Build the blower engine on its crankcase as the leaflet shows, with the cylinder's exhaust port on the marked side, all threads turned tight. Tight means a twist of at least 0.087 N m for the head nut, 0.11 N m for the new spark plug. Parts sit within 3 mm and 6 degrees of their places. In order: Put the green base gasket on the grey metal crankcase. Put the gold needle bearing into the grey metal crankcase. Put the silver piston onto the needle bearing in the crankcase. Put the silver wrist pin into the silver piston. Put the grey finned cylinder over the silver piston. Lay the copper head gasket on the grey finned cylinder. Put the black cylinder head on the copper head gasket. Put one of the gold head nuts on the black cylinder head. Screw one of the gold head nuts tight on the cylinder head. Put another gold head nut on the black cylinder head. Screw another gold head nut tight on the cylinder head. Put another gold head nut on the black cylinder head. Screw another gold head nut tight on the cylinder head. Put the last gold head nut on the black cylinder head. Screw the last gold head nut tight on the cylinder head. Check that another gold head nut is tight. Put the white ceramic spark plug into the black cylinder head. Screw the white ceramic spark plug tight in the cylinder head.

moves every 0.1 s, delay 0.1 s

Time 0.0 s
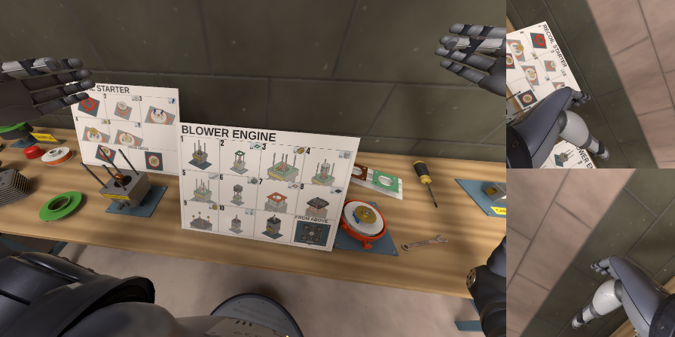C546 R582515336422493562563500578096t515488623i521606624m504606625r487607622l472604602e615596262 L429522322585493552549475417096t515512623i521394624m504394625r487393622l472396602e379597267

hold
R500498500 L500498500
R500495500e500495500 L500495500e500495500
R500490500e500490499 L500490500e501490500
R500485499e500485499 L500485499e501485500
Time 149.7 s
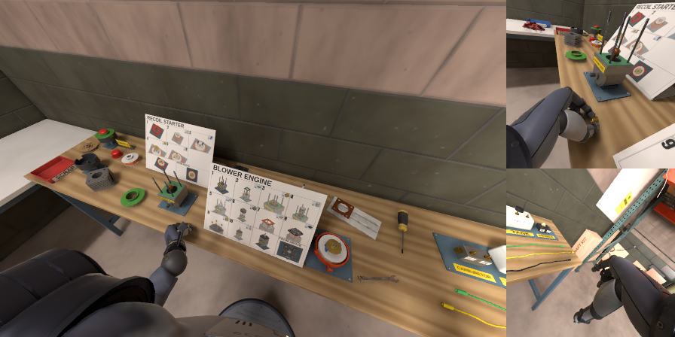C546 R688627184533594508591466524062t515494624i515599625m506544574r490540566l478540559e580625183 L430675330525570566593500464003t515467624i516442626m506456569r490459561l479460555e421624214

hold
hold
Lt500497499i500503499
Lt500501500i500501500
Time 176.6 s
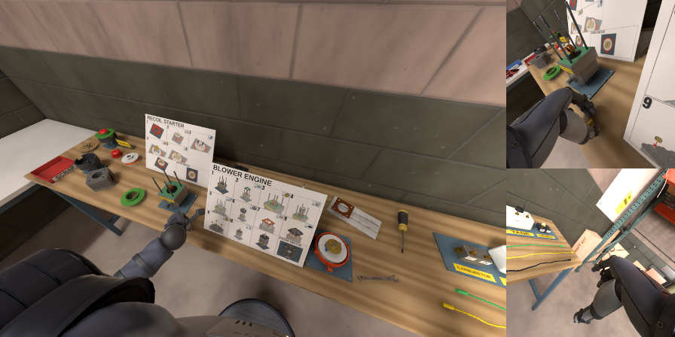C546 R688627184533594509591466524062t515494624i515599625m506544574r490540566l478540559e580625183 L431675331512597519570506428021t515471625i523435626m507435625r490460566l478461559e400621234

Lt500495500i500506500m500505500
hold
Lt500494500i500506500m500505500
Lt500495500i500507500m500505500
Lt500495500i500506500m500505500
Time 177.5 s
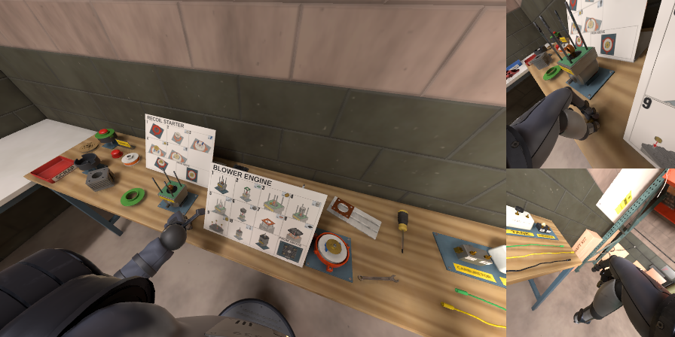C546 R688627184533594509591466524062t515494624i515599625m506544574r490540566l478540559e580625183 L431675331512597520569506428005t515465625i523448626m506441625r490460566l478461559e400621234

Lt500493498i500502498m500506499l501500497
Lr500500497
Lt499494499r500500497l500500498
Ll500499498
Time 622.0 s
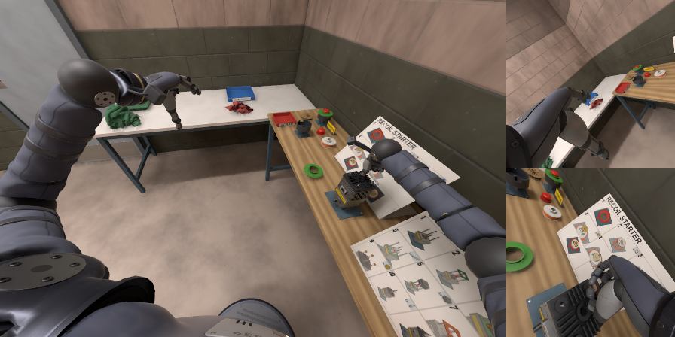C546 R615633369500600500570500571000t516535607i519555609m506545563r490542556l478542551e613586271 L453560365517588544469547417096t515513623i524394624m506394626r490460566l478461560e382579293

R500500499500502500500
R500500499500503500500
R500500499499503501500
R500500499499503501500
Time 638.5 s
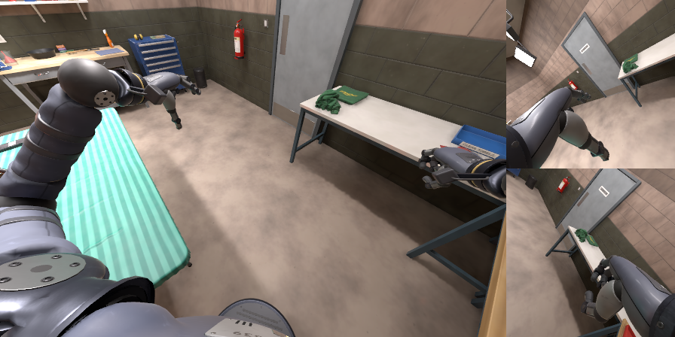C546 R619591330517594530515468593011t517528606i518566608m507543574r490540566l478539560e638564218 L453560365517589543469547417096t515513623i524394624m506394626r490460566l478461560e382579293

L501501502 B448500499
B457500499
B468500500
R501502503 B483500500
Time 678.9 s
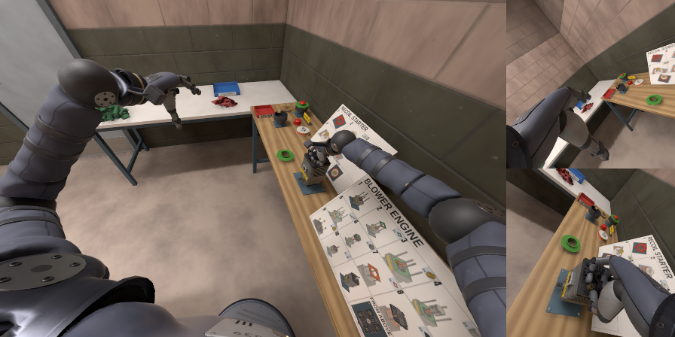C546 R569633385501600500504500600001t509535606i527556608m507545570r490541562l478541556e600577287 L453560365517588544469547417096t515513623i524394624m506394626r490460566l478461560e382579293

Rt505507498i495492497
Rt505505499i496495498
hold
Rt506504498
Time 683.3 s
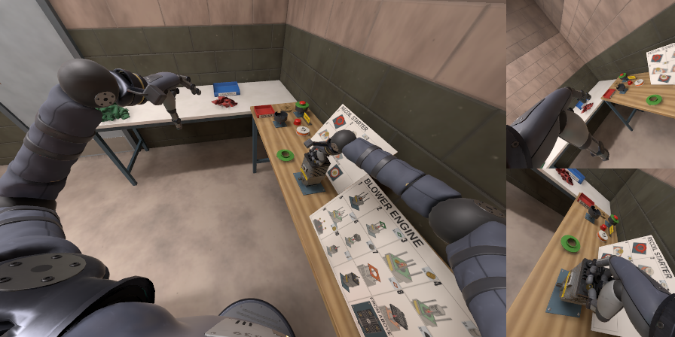C546 R570633385500600500504500600000t512536607i525554609m507545570r490541562l478541556e600577287 L453560365517588544469547417096t515513623i524394624m506394626r490460566l478461560e382579293

Rt505505497
Rt506505497
Ri498494497
Rt505506497
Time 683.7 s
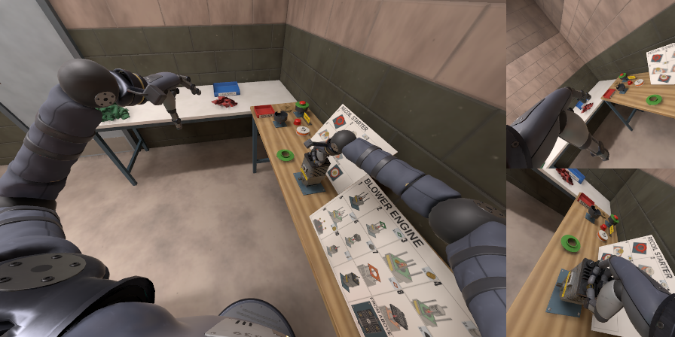C546 R570633385501600500504500600000t516535607i521555608m507545570r490541562l478541556e600577287 L453560365517588544469547417096t515513623i524394624m506394626r490460566l478461560e382579293

Rt502500499i498500499
Rt501499499i499502499
Rt501498499i499505499
Rt500498500i500504500
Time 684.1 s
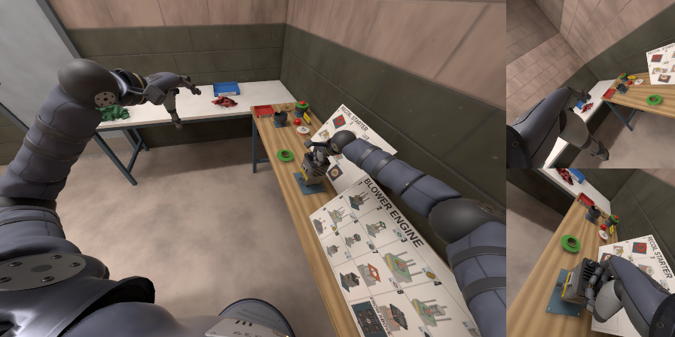C546 R570633385500600500504500600002t519534606i518557608m507545570r490541562l478541556e600577287 L453560365517588544469547417096t515513623i524394624m506394626r490460566l478461560e382579293

Rt496499500i503502500
Rt492500500i507499500
Rt490502500i509497500
Ri506496500
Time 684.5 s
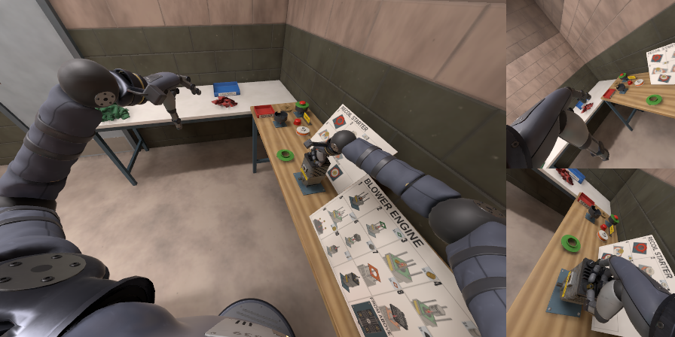C546 R570633385501600500504500600005t513533606i523559608m507545570r490541562l478541556e600577287 L453560365517588544469547417096t515513623i524394624m506394626r490460566l478461560e382579293

Rt498504500i501494499
Rt503507499i496493498
Rt505508498i495492497
Rt505505499
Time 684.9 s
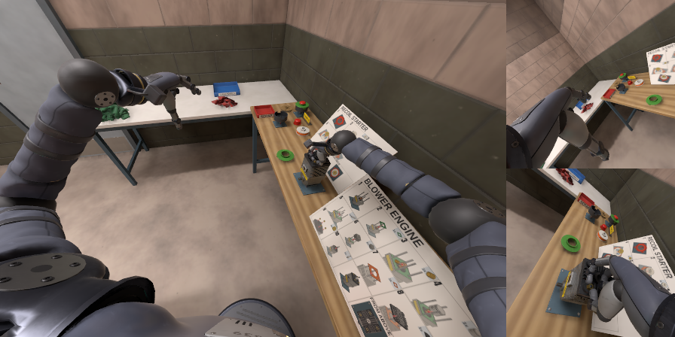C546 R569633385500600500504500600000t510537606i525554608m507545570r490541562l478541556e600577287 L453560365517588544469547417096t515513623i524394624m506394626r490460566l478461560e382579293

Rt505504498i497495497
Rt506504498
Rt506504497i497495496
Rt506504497i497495496
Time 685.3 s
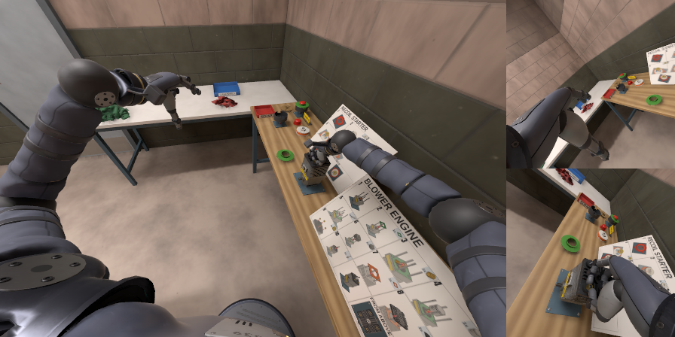C546 R570633385501600500504500600000t512536607i524555608m507545570r490541562l478541556e600577287 L453560365517588544469547417096t515513623i524394624m506394626r490460566l478461560e382579293

Rt506505497i497495496
Rt505505497i497495497
Rt505506497
hold
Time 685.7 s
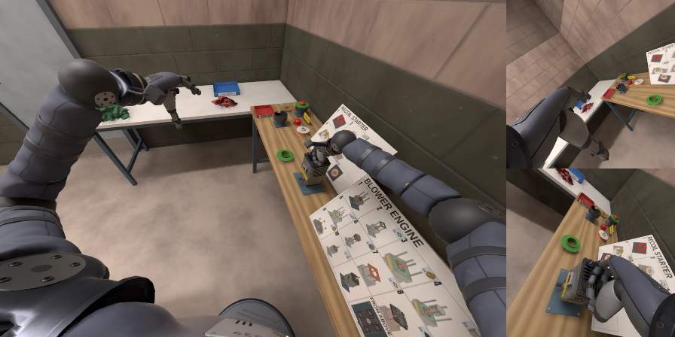C546 R570633385500600500504500600000t517535607i520556608m507545570r490541562l478541556e600577287 L453560365517588544469547417096t515513623i524394624m506394626r490460566l478461560e382579293

Rt502499500i499501500
Rt501498500i499504500
Rt501497499
Rt498498499i502503499
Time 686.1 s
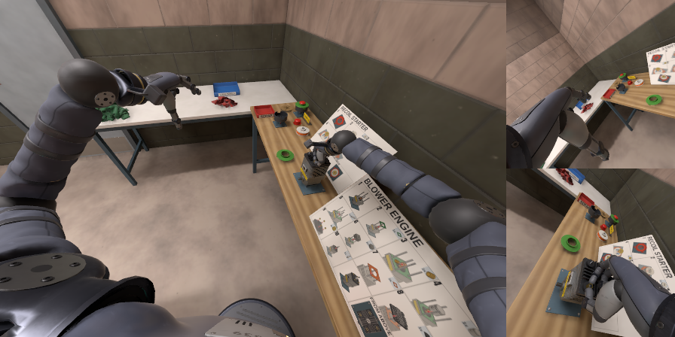C546 R570633385500600500504500600003t519533607i519558608m507545570r490541562l478541556e600577287 L453560365517588544469547417096t515513623i524394624m506394626r490460566l478461560e382579294

Rt493500500i506500500
Rt490502501i508498500
Rt491502500i507497500
Rt496503499i502495499
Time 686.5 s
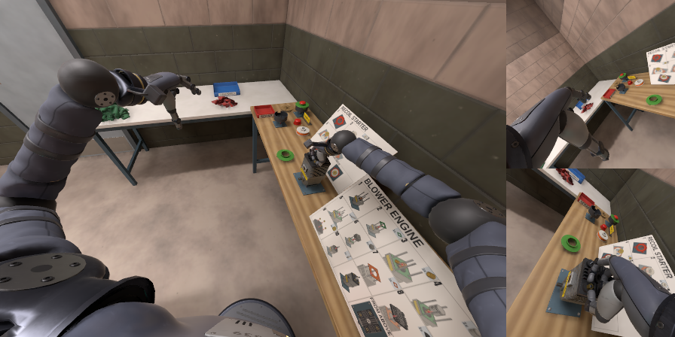C546 R570633385501600500504500600004t511533607i525558608m507545570r490541562l478541556e600577287 L453560365517588544469547417096t515513623i524394624m506394626r490460566l478461560e382579293

R500500500t502506499i498494498
Rt505508499i496492498
Rt506506499i496494498
hold
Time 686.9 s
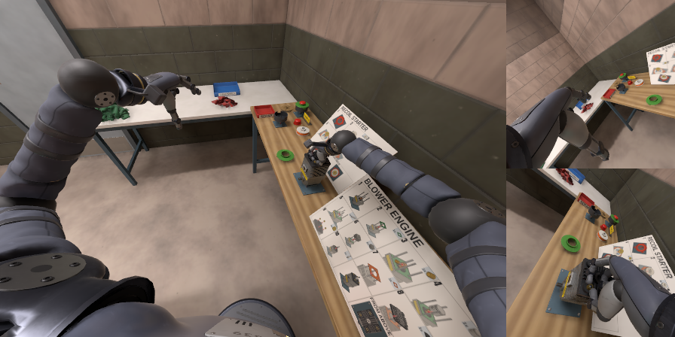C546 R570633385501600500504500600000t510537606i526553608m507545570r490541562l478541556e600577287 L453560365517588544469547417096t515513623i524394624m506394626r490460566l478461560e382579293

Rt505504498
Rt505504497
Rt506504497i497495496
Ri496495496
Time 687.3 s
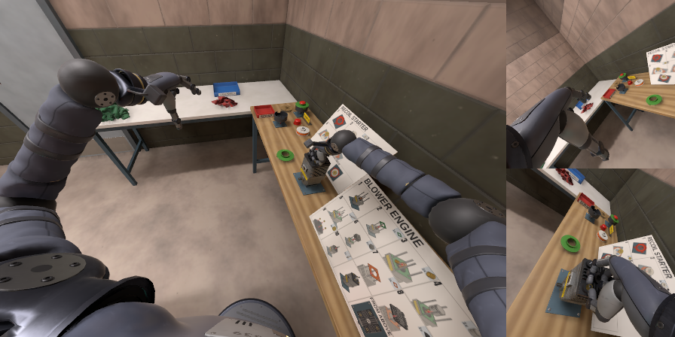C546 R570633385500600500504500600000t513536607i524554608m507545570r490541562l478541556e600577287 L453560365517588544469547417096t515513623i524394624m506394626r490460566l478461560e382579293

Rt506505497i496495497
Rt505506497
hold
Rt502500500i499500500
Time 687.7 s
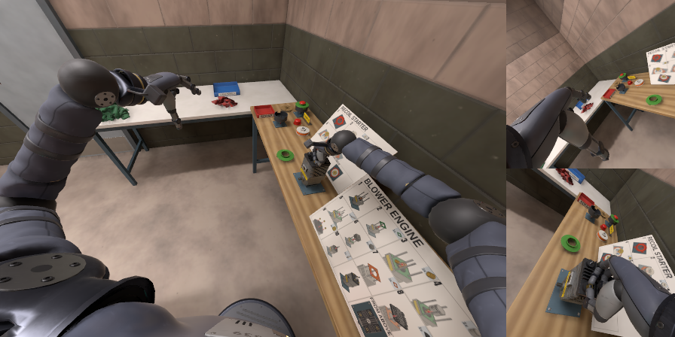C546 R570633385500600500504500600000t518535607i519555608m507545570r490541562l478541556e600577287 L453560365517588544469547417096t515513623i524394624m506394626r490460566l478461560e382579293

Rt502499499i499503499
Rt502498499i499505499
Rt499498499i500504499
Rt494499500i504502500
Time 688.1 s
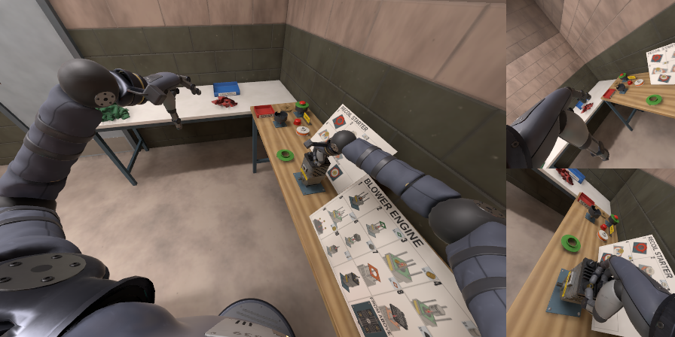C546 R570633385500600500504500600004t520533606i518559607m507545570r490541562l478541556e600578287 L453560365517588544469547417096t515513623i524394624m506394626r490460566l478461560e382579293

Rt491501500i508498500
Rt491502500i509496500
Rt495503500i505496500
Rt500504500i500494499
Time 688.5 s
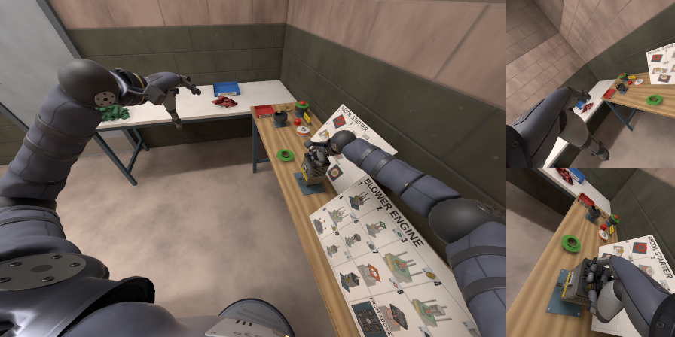C546 R570633385501600500504500600003t510534606i527557607m507545570r490541562l478541556e600578287 L453560365517588544469547417096t515513623i524394624m506394626r490460566l478461560e382579293

Rt504507499i496493498
Rt505507498i495492497
Rt505505499i496495498
hold
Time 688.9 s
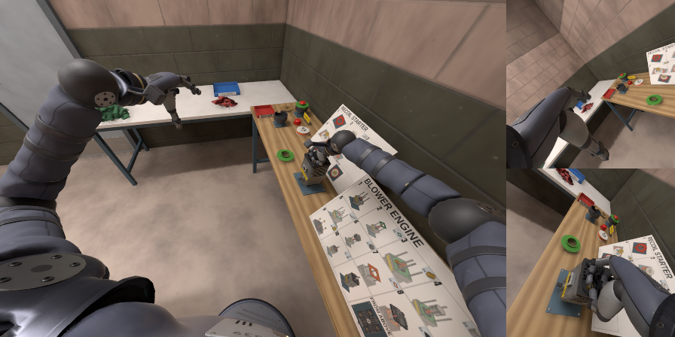C546 R570633385501600500504500600000t511537607i526554608m507545570r490541562l478541556e600577287 L453560365517588544469547417096t515513623i524394624m506394626r490460566l478461560e382579293

Rt505504498
Rt505504497i496495496
Rt505505497
Rt506505497
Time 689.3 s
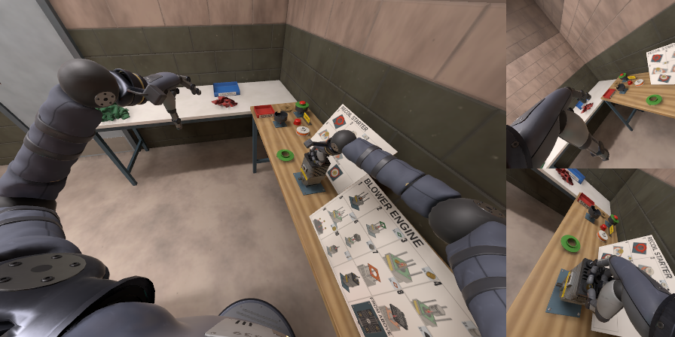C546 R570633385500600500504500600000t514535607i522555608m507545570r490541562l478541556e600577287 L453560365517588544469547417096t515513623i524394624m506394626r490460566l478461560e382579293

Ri498495497
Rt505506497
hold
Rt501499499i499502499
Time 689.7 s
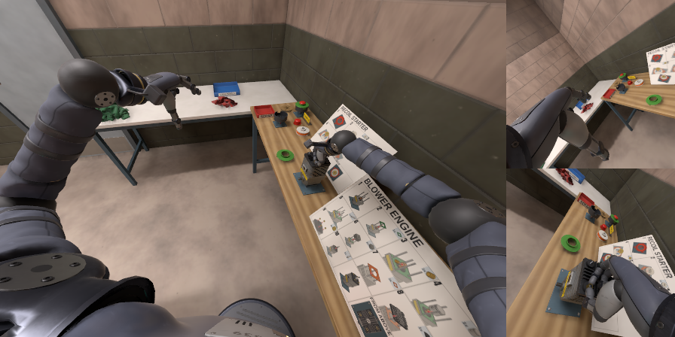C546 R570633385500600500504500600000t518535607i519555608m507545570r490541562l478541556e600577287 L453560365517588544469547417096t515513623i524394624m506394626r490460566l478461560e382579293

Rt501498499i500505500
Rt500497500
Rt497499500i503502500
Rt492500500i506499500
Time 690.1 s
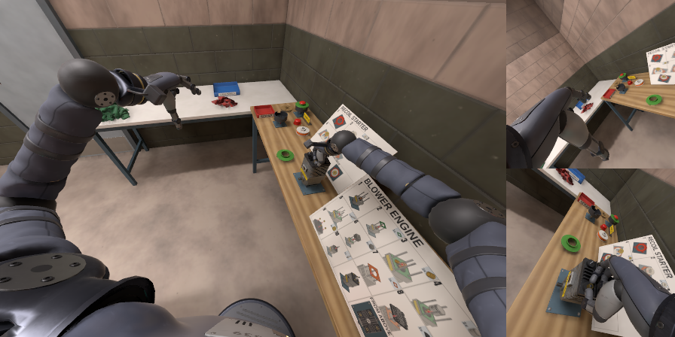C546 R569633385500600500504500600005t519532606i519560608m507545570r490541562l478541556e600578287 L453560365517588544469547417096t515513623i524394624m506394626r490460566l478461560e382579293

Rt490502500i508497500
Rt492502500i506496500
Rt497504500i502495499
Rt503506499i498493498
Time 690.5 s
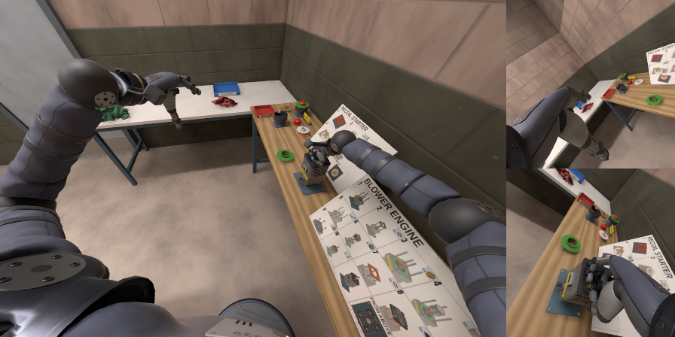C546 R570633385501600500504500600002t509534606i527557608m507545570r490541562l478541556e600577287 L453560365517588544469547417096t515513623i524394624m506394626r490460566l478461560e382579293

Rt505508498i495492497
Rt506505499
hold
Ri497495497
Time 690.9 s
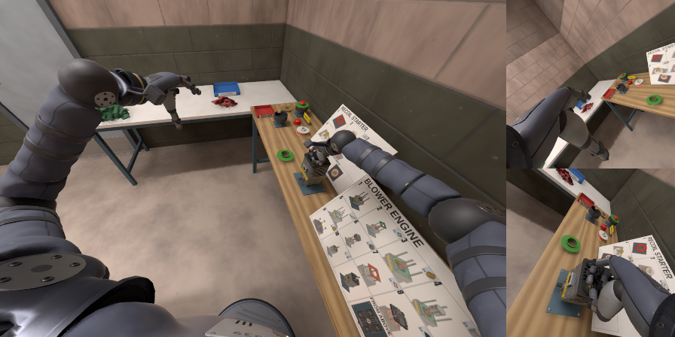C546 R570633385501600500504500600000t511537607i525554608m507545570r490541562l478541556e600577287 L453560365517588544469547417096t515513623i524394624m506394626r490460566l478461560e382579293

Rt505504497
Rt505504497i496495497
Rt506505497
Rt506505497
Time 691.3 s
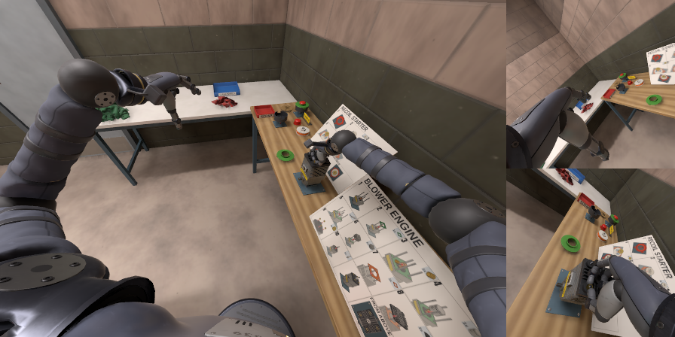C546 R570633385500600500504500600000t514535607i522555609m507545570r490541562l478541556e600577287 L453560365517588544469547417096t515513623i524394624m506394626r490460566l478461560e382579293

Ri499495497
Rt504506497
Rt502500499i499501499
Rt502498499i499504499
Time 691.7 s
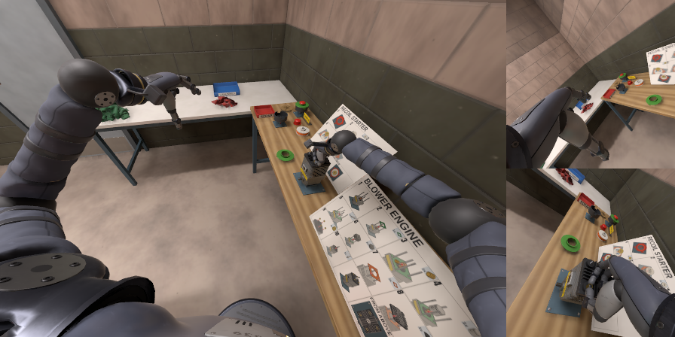C546 R570633385500600500504500600001t518535607i520555609m507545570r490541562l478541556e600577287 L453560365517588544469547417096t515513623i524394624m506394626r490460566l478461560e382579293

Rt501498499i499505499
Rt498498500i501503500
Rt494500500i505501500
Rt491501500i508498500
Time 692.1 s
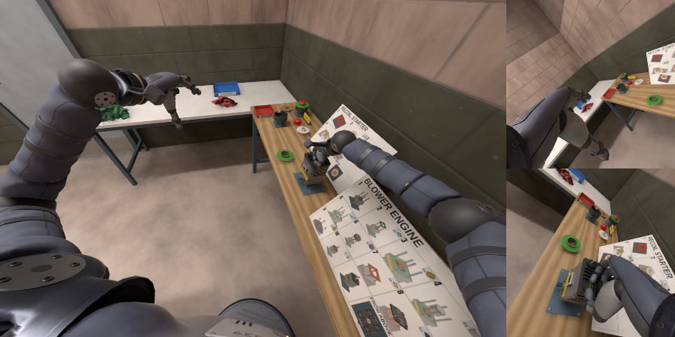C546 R570633385500600500504500600005t518532606i519560608m507545570r490541562l478541556e600578287 L453560365517588544469547417096t515513623i524394624m506394626r490460566l478461560e382579293

Rt491502500i508497500
Rt495503500i503495500
Rt500505500i498494499
R500500500t504507499i495492498
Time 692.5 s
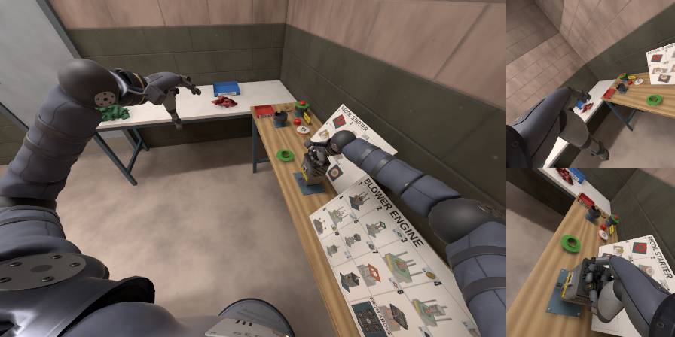C546 R570633385501600500504500600001t509535606i527556608m507545570r490541562l478541556e600577287 L453560365517588544469547417096t515513623i524394624m506394626r490460566l478461560e382579293

Rt506506499
hold
Rt505504498i497495497
Rt505504497
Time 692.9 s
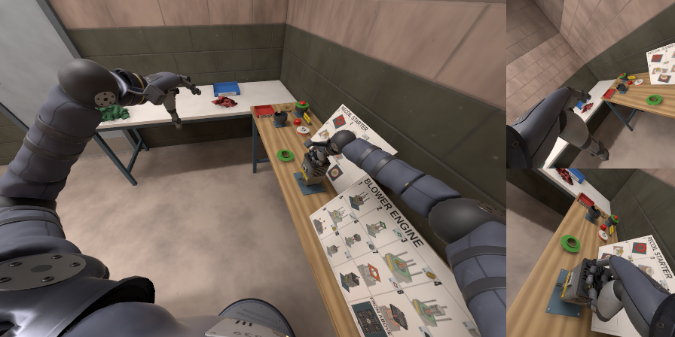C546 R570633385501600500504500600000t511537607i525554609m507545570r490541562l478541556e600577287 L453560365517588544469547417096t515513623i524394624m506394626r490460566l478461560e382579294

Rt506504497i497495496
Rt506505497i497495496
Rt506505497i497495496
hold
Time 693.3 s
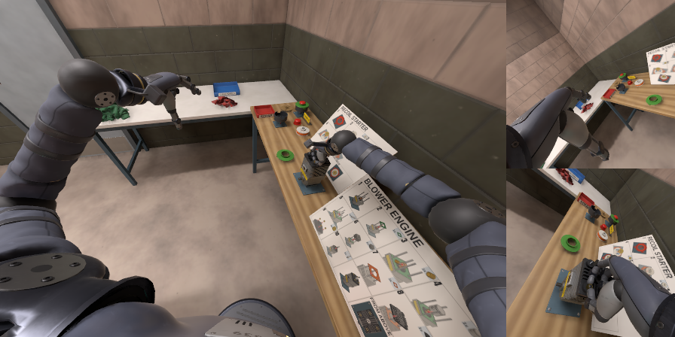C546 R570633385500600500504500600000t515535607i522555608m507545570r490541562l478541556e600577287 L453560365517588544469547417096t515513623i524394624m506394626r490460566l478461560e382579293

Rt504506497i499494497
Rt502500500i499500500
Rt502499499i499502499
Rt502498499i499505499
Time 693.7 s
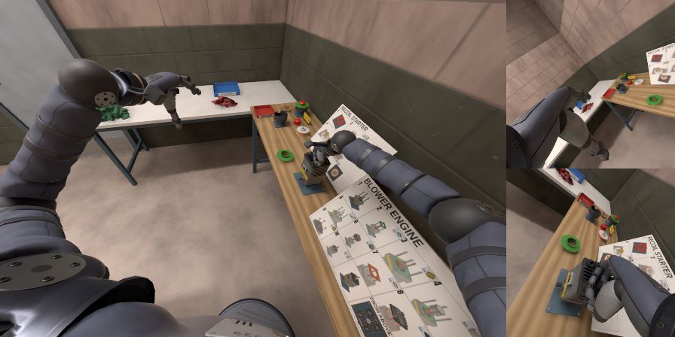C546 R570633385500600500504500600001t518534607i519556608m507545570r490541562l478541556e600578287 L453560365517588544469547417096t515513623i524394624m506394626r490460566l478461560e382579293

Rt500498499
Rt496499500i503502500
Rt492500500i507499500
Rt490502500i509497500
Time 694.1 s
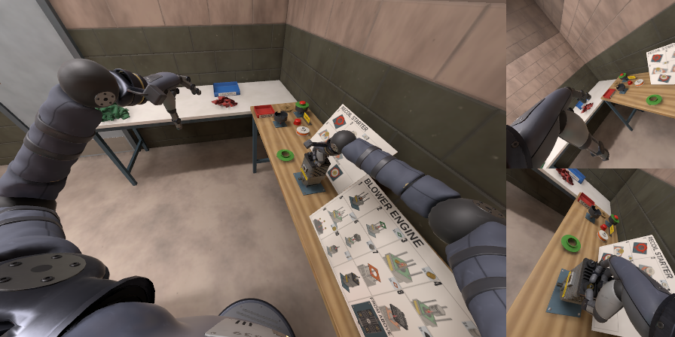C546 R570633385500600500504500600005t517532606i520560607m507545570r490541562l478541556e600578287 L453560365517588544469547417096t515513623i524394624m506394626r490460566l478461560e382579293

Rt493503500i506496500
Rt498504500i501494500
Rt503506499i496493498
Rt505507498i495492497
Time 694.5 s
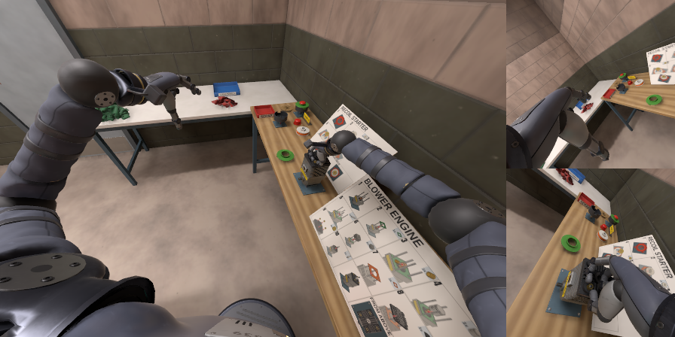C546 R570633385501600500504500600000t509536606i527555608m507545570r490541562l478541556e600578287 L453560365517588544469547417096t515513623i524394624m506394626r490460566l478461560e382579293

Rt505505499
Rt505504499i497495498
Rt506504498i497495497
Ri496495497
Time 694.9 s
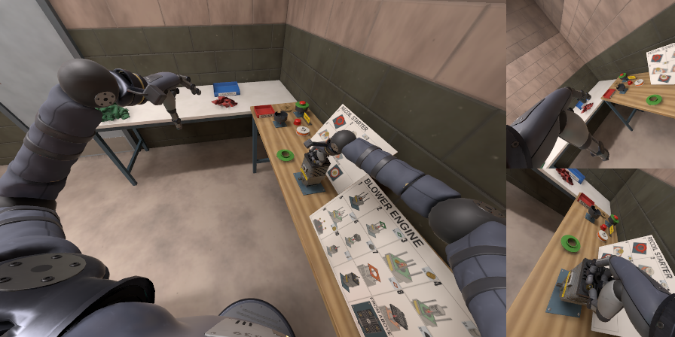C546 R570633385501600500504500600000t511537607i525554608m507545570r490541562l478541556e600577287 L453560365517588544469547417096t515513623i524394624m506394626r490460566l478461560e382579293

Rt506504497
Rt506505497i497495496
Ri498495497
Rt505506497
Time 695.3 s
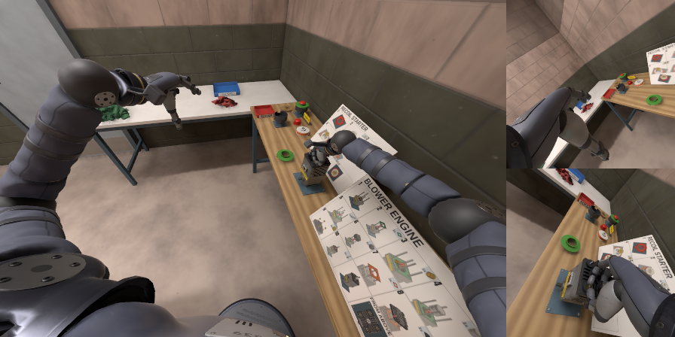C546 R570633385500600500504500600000t516535607i521555608m507545570r490541562l478541556e600577287 L453560365517588544469547417096t515513623i524394624m506394626r490460566l478461560e382579293

hold
Rt502499499i498501499
Rt501498499i498504499
Rt501497499i499505499
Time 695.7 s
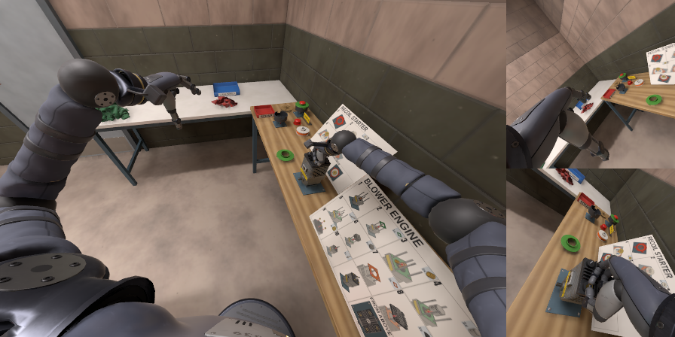C546 R570633385500600500504500600000t519535606i519556608m507545570r490541562l478541556e600578287 L453560365517588544469547417096t515513623i524394624m506394626r490460566l478461560e382579293

Rt498498500i502504500
Rt494499500i506501500
Rt490501501i508498500
Rt491502500i507497500
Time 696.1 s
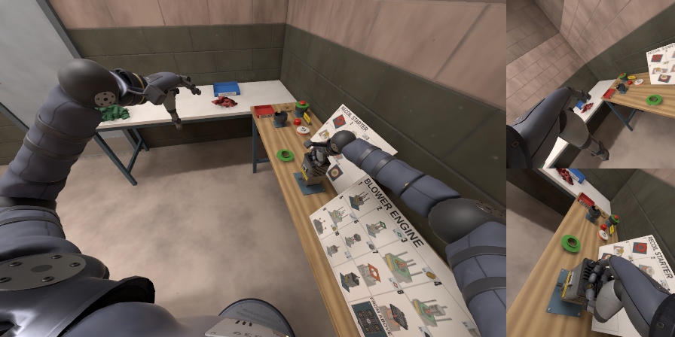C546 R570633385501600500504500600005t515533606i522560608m507545570r490541562l478541556e600578287 L453560365517588544469547417096t515513623i524394624m506394626r490460566l478461560e382579293

Rt496503500i503495499
Rt501506499i498493499
Rt505508499i495492498
Rt506506499
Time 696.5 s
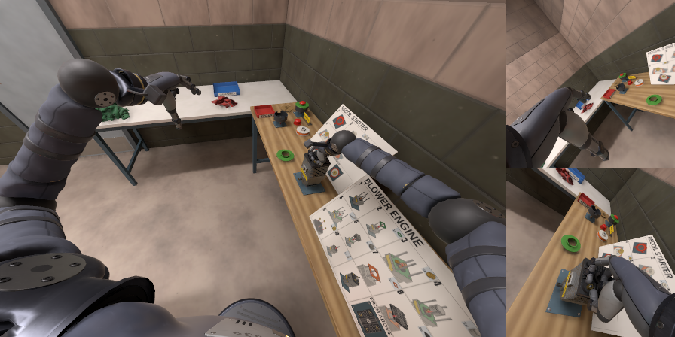C546 R570633385501600500504500600000t510537606i526554607m507545570r490541562l478541556e600578287 L453560365517588544469547417096t515513623i524394624m506394626r490460566l478461560e382579293

hold
Rt505504498i497495497
Rt505504497
Rt506504497i497495496
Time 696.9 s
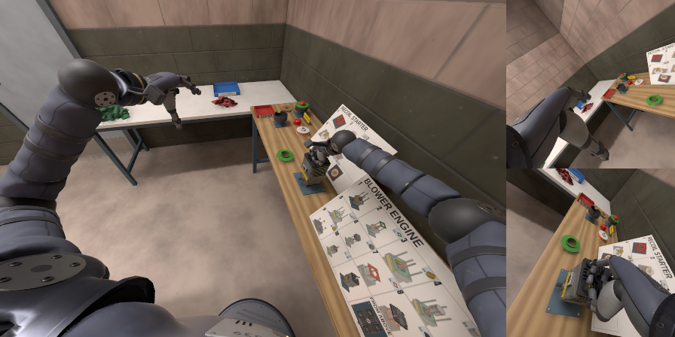C546 R570633385500600500504500600000t512536607i524555609m507545570r490541562l478541556e600577287 L453560365517588544469547417096t515513623i524394624m506394626r490460566l478461560e382579293

Ri497495496
Rt506505497
Ri498495497
Rt504506497
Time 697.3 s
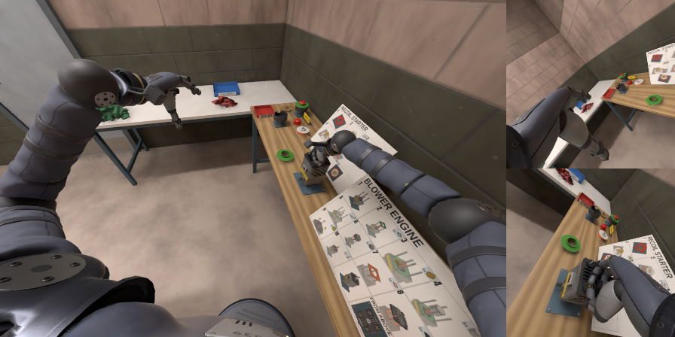C546 R570633385500600500504500600000t517535607i521555608m507545570r490541562l478541556e600578287 L453560365517588544469547417096t515513623i524394624m506394626r490460566l478461560e382579293

Rt502499500i499500500
Ri499503500
Rt502498500i499505500
Rt499498499i500504499
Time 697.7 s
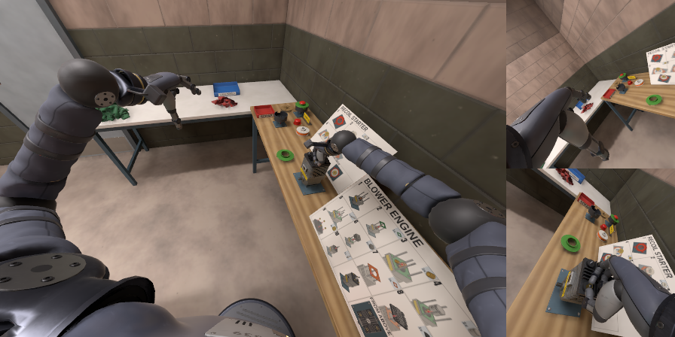C546 R570633385500600500504500600003t519534607i519557608m507545570r490541562l478541556e600578287 L453560365517588544469547417096t515513623i524394624m506394626r490460566l478461560e382579294

Rt495499499i504501499
Rt491501500i508498500
Rt490502500i508497500
Rt494503500i504496500
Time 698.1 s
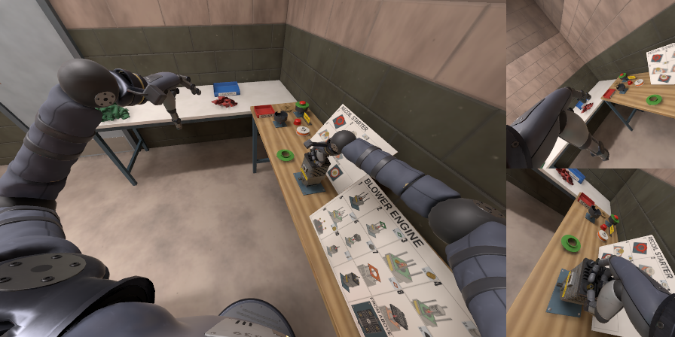C546 R570633385501600500504500600004t513533606i524559608m507545570r490541562l478541556e600578287 L453560365517588544469547417096t515513623i524394624m506394626r490460566l478461560e382579293

Rt500504499i500494499
Rt504507499i496492498
Rt505507498i495492497
Rt505505499i496495498
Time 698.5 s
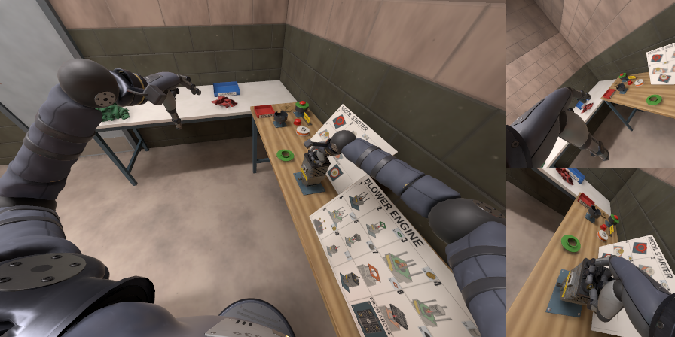C546 R570633385501600500504500600000t510537606i526553608m507545570r490541562l478541556e600578287 L453560365517588544469547417096t515513623i524394624m506394626r490460566l478461560e382579293

hold
Rt506504498
Rt506504497i497495496
Rt506505497
